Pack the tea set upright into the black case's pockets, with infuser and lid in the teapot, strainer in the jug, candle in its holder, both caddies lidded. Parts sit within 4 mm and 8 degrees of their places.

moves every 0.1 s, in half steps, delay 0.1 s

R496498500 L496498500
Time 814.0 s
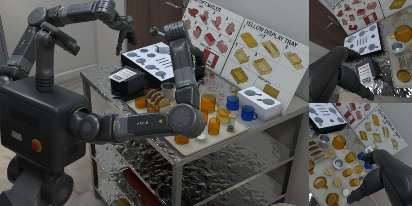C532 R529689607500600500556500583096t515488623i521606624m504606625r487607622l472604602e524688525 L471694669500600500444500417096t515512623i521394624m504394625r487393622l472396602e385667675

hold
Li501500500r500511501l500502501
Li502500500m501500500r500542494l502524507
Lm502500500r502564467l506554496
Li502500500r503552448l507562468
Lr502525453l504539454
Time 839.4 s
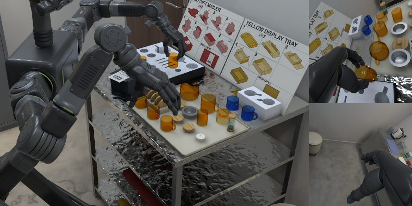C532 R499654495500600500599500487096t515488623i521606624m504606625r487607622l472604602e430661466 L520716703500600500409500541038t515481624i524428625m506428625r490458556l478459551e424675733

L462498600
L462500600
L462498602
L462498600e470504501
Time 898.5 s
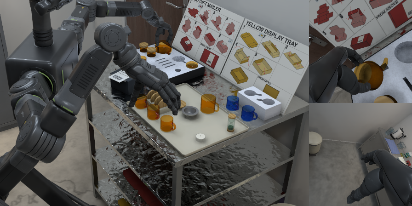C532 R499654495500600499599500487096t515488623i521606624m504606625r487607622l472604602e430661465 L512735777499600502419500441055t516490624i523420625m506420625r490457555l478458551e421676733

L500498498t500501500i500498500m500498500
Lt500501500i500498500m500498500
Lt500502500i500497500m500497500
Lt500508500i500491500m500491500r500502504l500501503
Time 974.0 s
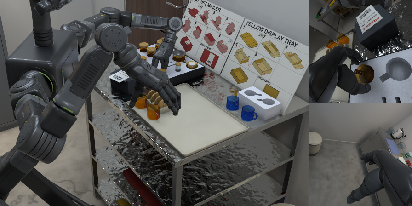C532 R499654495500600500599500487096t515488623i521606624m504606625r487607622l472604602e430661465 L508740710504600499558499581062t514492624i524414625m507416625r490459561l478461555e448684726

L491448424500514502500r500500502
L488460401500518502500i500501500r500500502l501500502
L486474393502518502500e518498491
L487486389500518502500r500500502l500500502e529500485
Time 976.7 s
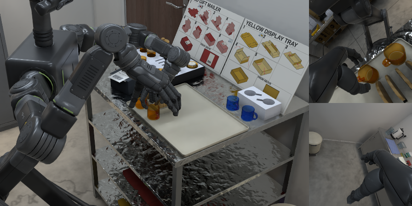C532 R499654495500600500599500487096t515488623i521606624m504606625r487607622l472604602e430661465 L499739633500600500589500545061t515491624i524415625m506416625r490460566l479461559e479693701

L496530500
L496528500i500505500m500505500
L498516500t500496500i500505500m500505500
Lt500496500i500505500m500505500
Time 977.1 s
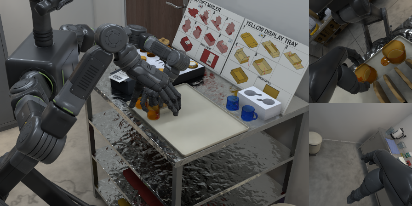C532 R499654495500600500599500487096t515488623i521606624m504606625r487607622l472604602e430661465 L499744632500600500589500545051t515487624i524421625m506421625r490460566l479461559e478696701

Lt500496500i500505500m500505500
Lt501500500i500501500m500501500
Lt501495499i500502499m500502499
Lt501490499i499503500m500503499r500500497l501500498
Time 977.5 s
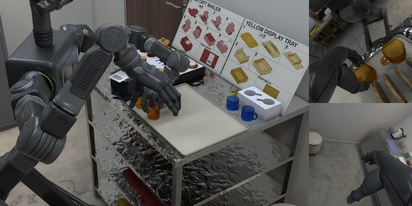C532 R499654495500600500599500487096t515488623i521606624m504606625r487607622l472604602e430661465 L499745632500600500589500545048t515486625i524424626m506424626r490460566l479461559e478696701

L500496502t501487498i499505499m500505498
L498478502m500505499r500500497l501499497
L498452502t500488499i499507499m500507499r500500497l501500497
L498424506r500500497
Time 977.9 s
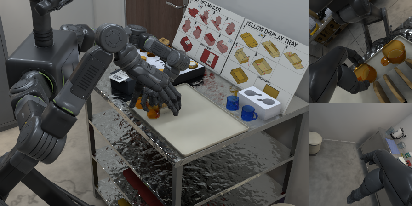C532 R499654495500600500599500487096t515488623i521606624m504606625r487607622l472604602e430661465 L499742632500600500589500545045t515484624i524423625m506424625r490460563l479461557e478695701

L497406514500498500500r500500497l500500498e502458510
L499400534500494500500t500488498i500506499r500500497l500500498e491452524
L498414556500490500500
L497448582500486500500r500499498l500499498
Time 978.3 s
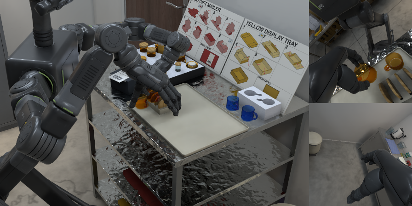C532 R499654494500600500599500487096t515488623i521606624m504606625r487607622l472604602e430661465 L499723637500600500588500547045t515485624i524424625m506424626r491460559l479461554e478687704

L496476600500482500500
L497492612500480502500
L497498612500482502500r499499499l500499499
L497500612500482500500
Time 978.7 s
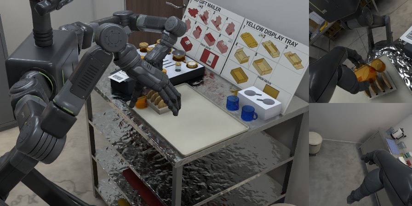C532 R499654495500600500599500487096t515488623i521606624m504606625r487607622l472604602e430661465 L498718661500600500580501560045t515485624i524424625m506424626r490459558l479459552e462683719

L497498610502482500500
L497498608502480500500r500499499l500499499e438482535
L497498608502480500500e443482530
L497498610500480500500e449486524
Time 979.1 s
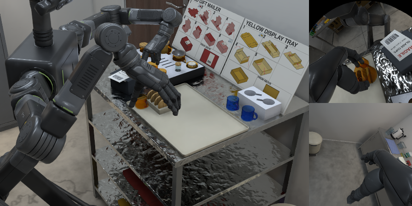C532 R499654495500600500599500487096t515488623i521606624m504606625r487607622l472604602e430661465 L497718685500600500571500571045t515485624i524424625m506424626r490458556l478458551e448680727

L496498608500482500500r500499499e457490518
L497498608502482500500e463490514
L497498608502482500500
L498504604502482500500
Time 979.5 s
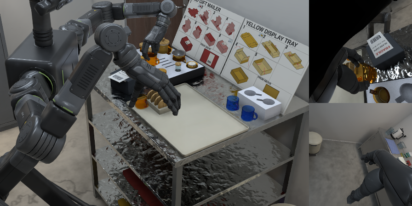C532 R499654495500600500599500487096t515488623i521606624m504606625r487607622l472604602e430661465 L496718708500600499560501580045t515485624i524424625m506424626r490457556l478458551e440678730

L498516600502482500500
L498540586502484500500
L499558564502488500500
L500560536
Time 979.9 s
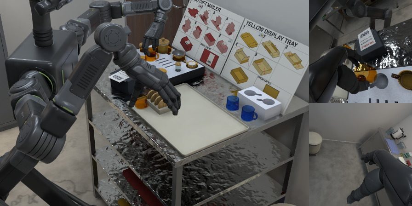C532 R499654495500600500599500487096t515488623i521606624m504606625r487607622l472604602e430661465 L495726726499600499551501586045t515485624i524424625m506424626r490457556l478458551e438678730

L501550514502498498500
L500530502
hold
hold
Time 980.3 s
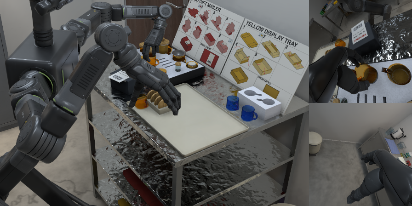C532 R499654495500600500599500487096t515488623i521606624m504606625r487607622l472604602e430661465 L496733728500600500550500587045t515485624i524424625m506424626r490457556l478458551e438679730

L500496498
hold
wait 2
L502496496
hold
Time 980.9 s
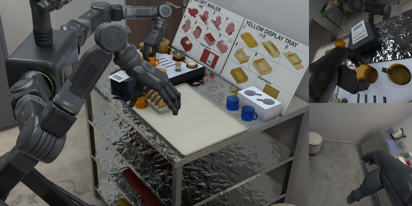C532 R499654495500600500599500487096t515488623i521606624m504606625r487607622l472604602e430661465 L496733728500600500550500587045t515485624i524424625m506424626r490457556l478458551e439679730

hold
L500498498
hold
L498502498
L498510500498500498500
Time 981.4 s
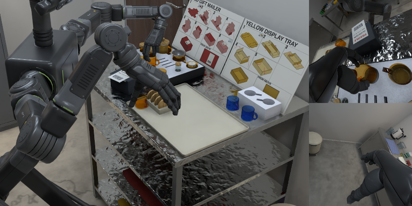C532 R499654495500600500599500487096t515488623i521606624m504606625r487607622l472604602e430661465 L496733728500600500550500587045t515485624i524424625m506424626r490457556l478458551e439680730

L498516500
L498522500
L498524498
L500526498
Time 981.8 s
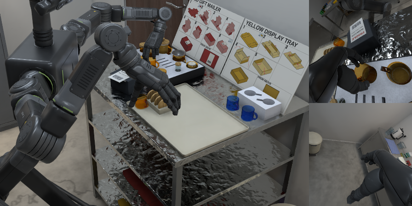C532 R499654495500600500599500487096t515488623i521606624m504606625r487607622l472604602e430661465 L496737728501600499550500587045t515485624i524424625m506424626r490457556l478458551e438680730

L500524498
L500522500
L500516500
L500508498
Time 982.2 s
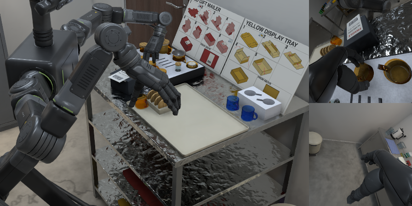C532 R499654495500600500599500487096t515488623i521606624m504606625r487607622l472604602e430661465 L496743728501600499550500587045t515485624i524424625m506424626r490457556l478458551e439681730

hold
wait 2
Lt500493500i499503500m500503499
L500500500t500499500i500501500m500501500
Lt500501500i500499500m500499500
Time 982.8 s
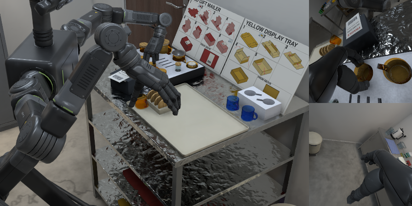C532 R499654495500600500599500487096t515488623i521606624m504606625r487607622l472604602e430661465 L496743728501600499550500587045t515485624i524424625m506424626r490457556l478458551e439681730

Lt500501500i500498500m500498500
Lt500502500i500498500m500497500
L500498498t500502500i500497500m500497500
L498494498t500506500i500494500m500492500r500502502l500501501
L498486496t500504500i500494500m500491500r500502506l501502505
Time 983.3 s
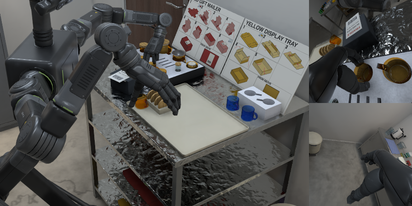C532 R499654495500600500599500487096t515488623i521606624m504606625r487607622l472604602e430661465 L496744728501600499550500587052t515488624i524421625m506421626r490458556l478458551e439681730

L498468494m500495500r500501505l500502504
L499454484500498500500m500499500r500501504l501502504
L492448452500494500500t501500500m500502500r500500502l500501504
L487454417500488500500r500500502l501501504
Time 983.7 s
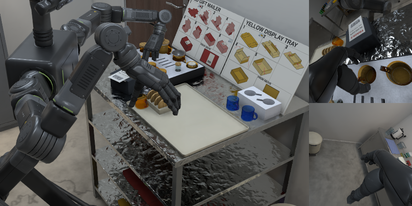C532 R499654495500600499599500487096t515488623i521606624m504606625r487607622l472604602e430661465 L496738727501600499550500587061t514491624i524416625m506414626r490459561l478460555e438680730

L482466395500486500500r500500502l500500503
L481478387500484502500r500500502
L483488383498484502500r500500502
L483494385498484500500r500500502
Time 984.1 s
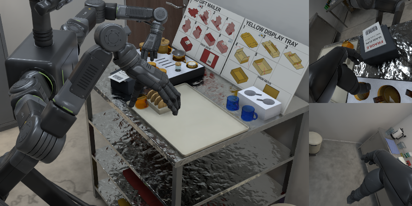C532 R499654495500600500599500487096t515488623i521606624m504606625r487607622l472604602e430661465 L492731704501600501540499592060t515491624i524416625m506416626r490460564l478461559e430676732

L483498383498484500500r500500502
L483500383498484500500
L483504385498484502500
L483508385498482502500
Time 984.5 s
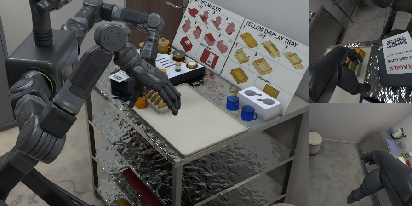C532 R499654495500600500599500487096t515488623i521606624m504606625r487607622l472604602e430661465 L489730680501600501529499596060t515491624i524416625m506416626r490460566l478461559e431676732

L485516387498484500500
L484524395498486500500e536514492
L489534421498490500500e534512491
L494536454500492500500e522506495
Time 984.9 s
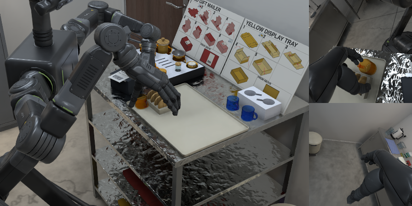C532 R499654495500600500599500487096t515488623i521606624m504606625r487607622l472604602e430660465 L486735657500600500519500598060t515491624i524416625m506416626r490460566l478461559e438679731

L497526480e510508496
Le502502500
L500500500498500498500
hold
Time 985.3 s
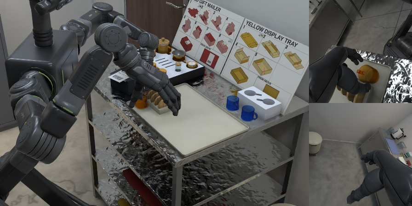C532 R499654495500600500599500487096t515488623i521606624m504606625r487607622l472604602e430661465 L485739653499600501516499599060t515491624i524416625m506416626r490460566l478461559e439680730

hold
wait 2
L500500502
L500502502
hold
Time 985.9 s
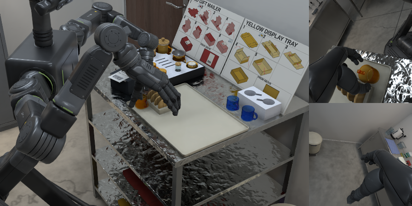C532 R499654495500600500599500487096t515488623i521606624m504606625r487607622l472604602e430661465 L486739654500600500516500599060t515491624i524416625m506416626r490460566l478461559e439680730

hold
hold
L500514500t500495500i500505500m500505500
L500528498
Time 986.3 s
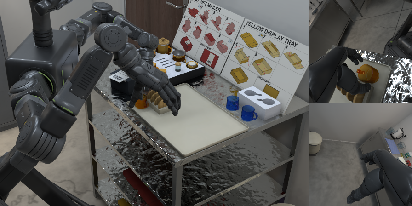C532 R499654495500600500599500487096t515488623i521606624m504606625r487607622l472604602e430661465 L486740654500600500516500599060t515491624i524416625m506416626r490460566l478461559e439680730

L500526498i500505500m500505500
L500514500t500496500i500505500m500505500
Lt500496500i500505500m500505500
L500500500t500496500i500505500m500506500
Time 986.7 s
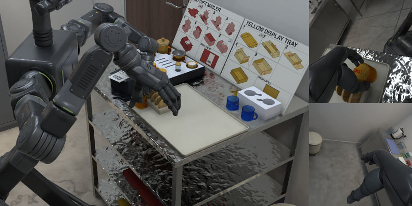C532 R499654495500600500599500487096t515488623i521606624m504606625r487607622l472604602e430661465 L486744654500600500516500599048t515486624i524422625m506422626r490460566l478461559e440681730

L500500500t499500500i499500500m500501500
Lt500495499i499501500m500502499r500500499
Lt500490499i499503500m500503499r500500497l501500498
L500496500t501487498i500505499m500505498
L500478500r500500497l501499497
L500452500t501488498i500507499m500507498r500500497
